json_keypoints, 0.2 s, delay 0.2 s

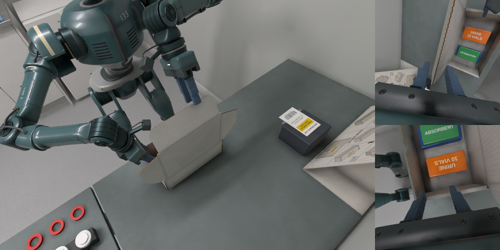R 500 -132 95, -1 37 -93, 100 1 0, 50. L 569 24 299, 45 -1 -89, -89 0 -45, 33. Base. Camera 930 -199 701, -56 30 -77, 59 80 -11
{"right": {"points": [500.9, -176.7, 207.0, 465.1, -132.7, 95.5, 535.4, -132.1, 95.4]}, "left": {"points": [514.8, 25.4, 405.6, 545.4, 23.9, 286.6, 592.7, 23.9, 310.6]}, "base": [0.0, 0.0, 0.000]}

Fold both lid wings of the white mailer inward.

{"right": {"points": [507.8, -203.4, 294.7, 480.8, -167.4, 180.3, 533.9, -166.9, 180.3]}, "left": {"points": [505.4, 106.1, 425.2, 515.6, 96.2, 303.2, 566.2, 96.8, 318.8]}, "base": [0.2, 0.1, 0.000]}
